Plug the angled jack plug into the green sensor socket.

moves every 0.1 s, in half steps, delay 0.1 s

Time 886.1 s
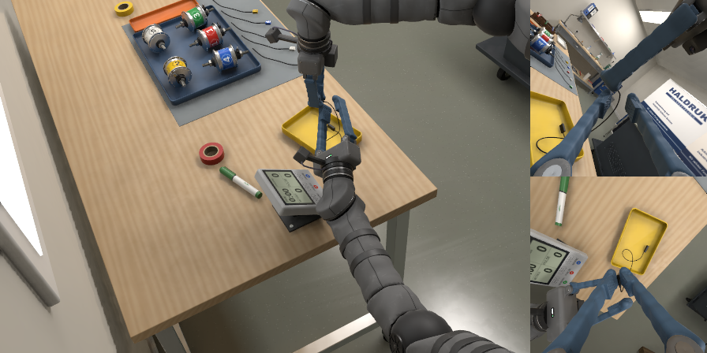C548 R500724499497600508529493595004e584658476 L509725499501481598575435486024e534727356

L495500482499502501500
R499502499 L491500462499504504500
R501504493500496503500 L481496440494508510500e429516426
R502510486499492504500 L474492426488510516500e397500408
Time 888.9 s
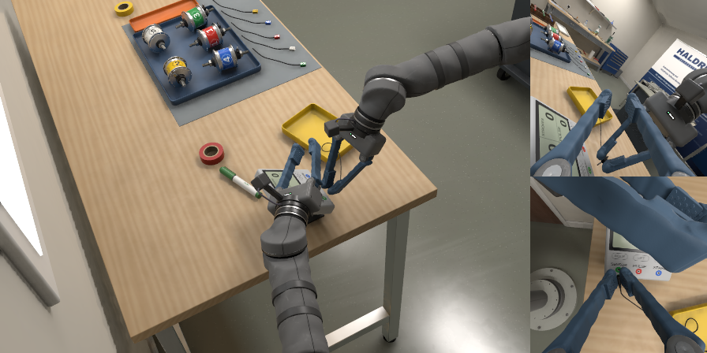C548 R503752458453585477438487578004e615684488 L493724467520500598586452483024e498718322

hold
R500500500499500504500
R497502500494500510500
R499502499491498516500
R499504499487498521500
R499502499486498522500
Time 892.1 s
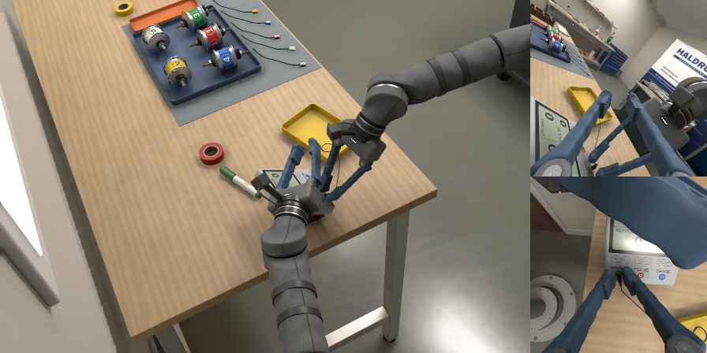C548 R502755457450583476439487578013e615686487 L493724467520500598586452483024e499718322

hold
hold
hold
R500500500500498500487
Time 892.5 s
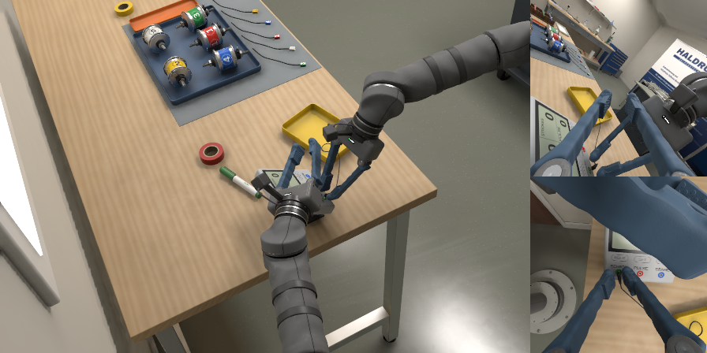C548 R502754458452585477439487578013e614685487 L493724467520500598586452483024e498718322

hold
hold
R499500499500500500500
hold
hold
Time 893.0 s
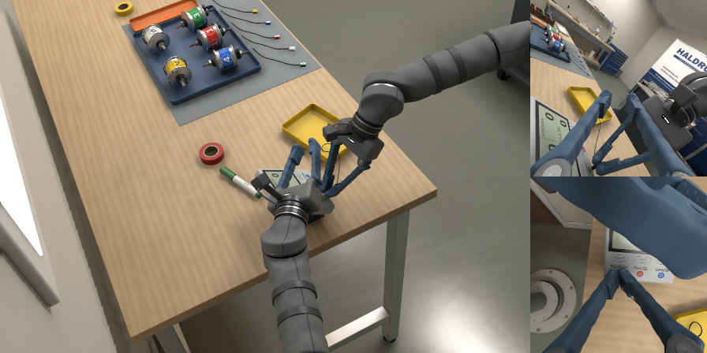C548 R502754457452585477439487578000e614685487 L493724467520500598586452483024e498718322

hold
R497506500
R494512498
R493516496
R491518495
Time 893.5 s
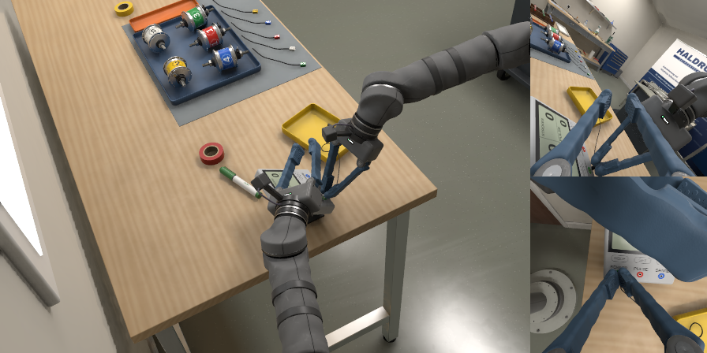C548 R502755457452585477439487578000e614686487 L493724467520500598586452483024e498718322

R490520494
R490520494
R493514496
hold
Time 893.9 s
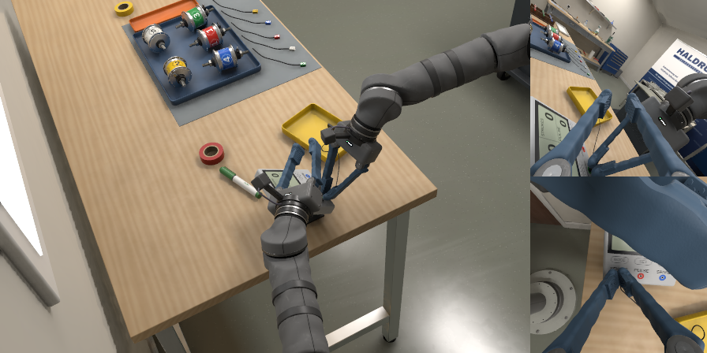C548 R501756457452585477439487578000e613686487 L493724467520500598586452483024e498718322

hold
R501498501500500500516 L497492489
R512480505500500500525 L493482478
R525456511 L492470464
R537434519500500500540 L493462456
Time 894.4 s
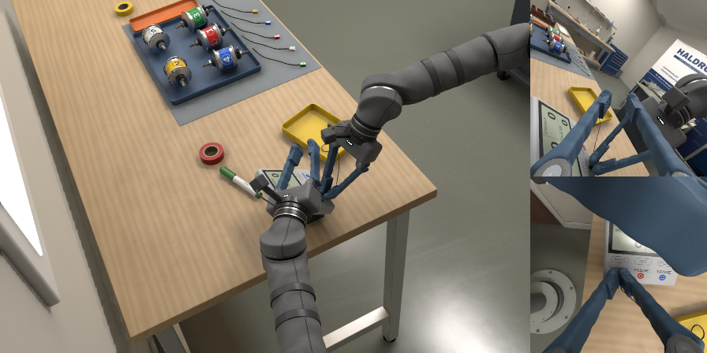C548 R502754458452585477439487578010e615685488 L492722464519500598586452483024e497717318

R539430519 L490460454
R538436518499500499513 L490464457
R531448514 L492472464
R525460511 L496476472
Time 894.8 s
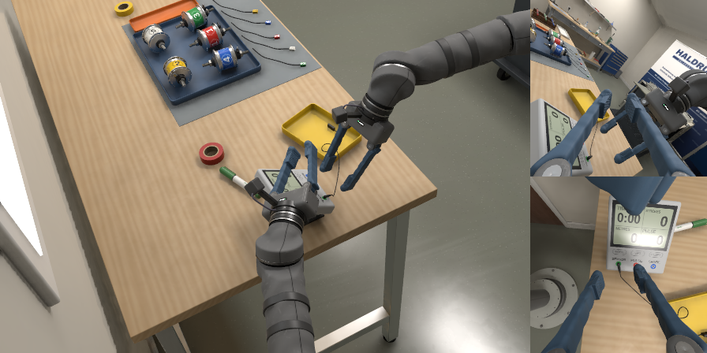C548 R508743461452585477439487578050e622680490 L491716457519500598586452483024e492713311

R513474506
hold
L500498497
hold
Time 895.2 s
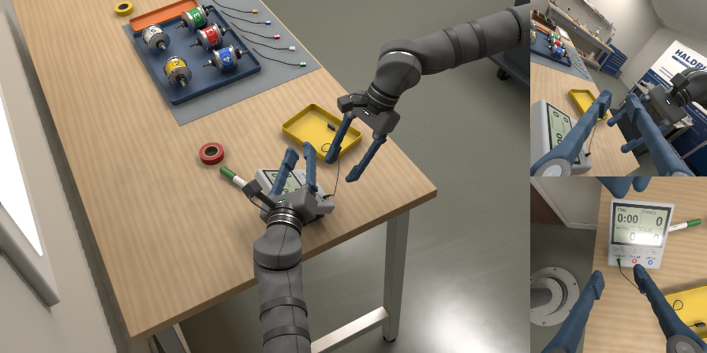C548 R510740461452585477439487578050e623678490 L491714455520500598586452483024e491712308

hold
hold
hold
hold
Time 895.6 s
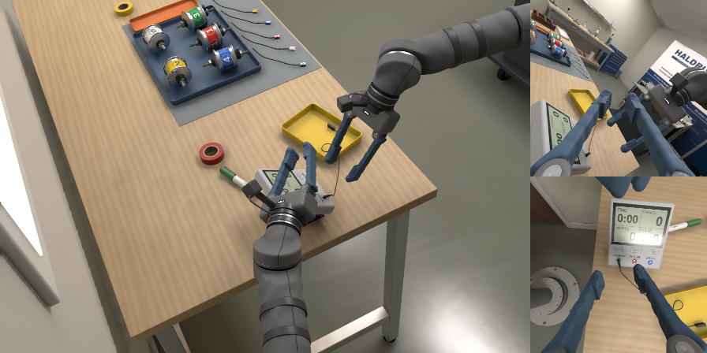C548 R510740461452585476439487578050e623678490 L491714455520500598586452483024e491712308

hold
hold
hold
hold
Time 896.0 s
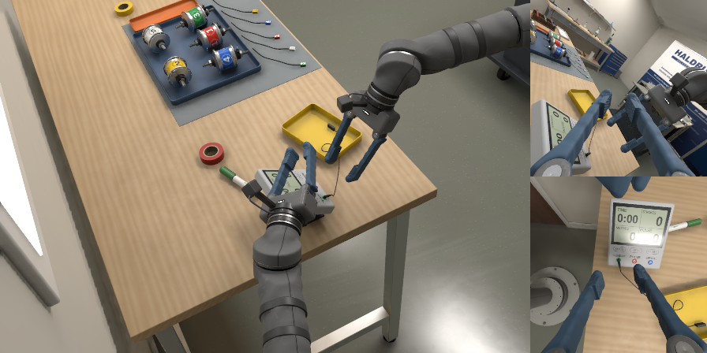C548 R510740461452585477439487578050e623678490 L491714455520500598586452483024e491712308

done
